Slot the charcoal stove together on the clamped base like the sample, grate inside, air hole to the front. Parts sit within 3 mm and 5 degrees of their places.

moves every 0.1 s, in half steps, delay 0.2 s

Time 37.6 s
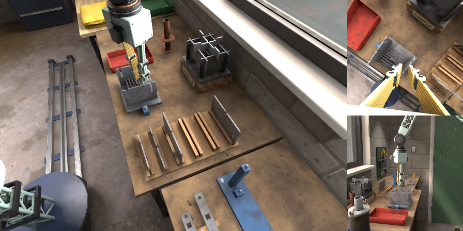C553 R468614385499600502580502440024e417427354

R533504441498462498500
R533504439498464498500
R533504439498464498500
R533504439498464498500
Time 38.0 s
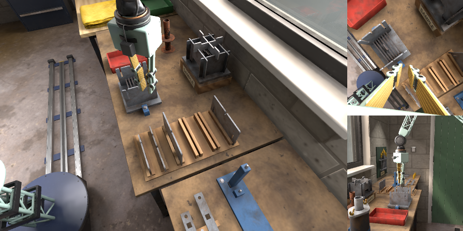C553 R474615373499600501592502462024e422428345

R533504439498464498500
R533504441498462498500
R533502439498462498500
R533504439498464498500
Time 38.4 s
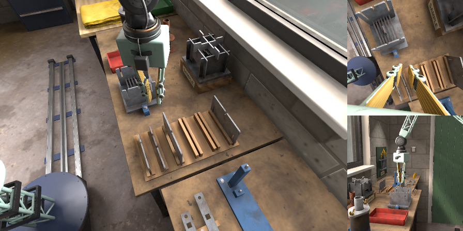C553 R482616358499600501600501492024e427429336

R535504440498464498500
R535504440498466498500
R535504440498470498500
R529504445498480498500
